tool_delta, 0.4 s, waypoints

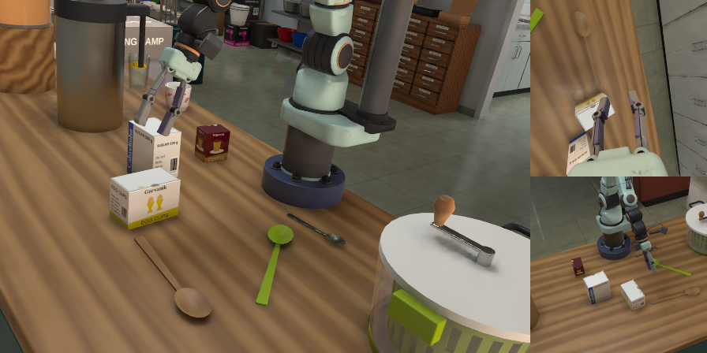R -124 262 723, -29 87 -39, -69 -47 -55, 31. Camera 464, 6 41 91, 99 -14 0

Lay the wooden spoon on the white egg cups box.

R595471604541541523500
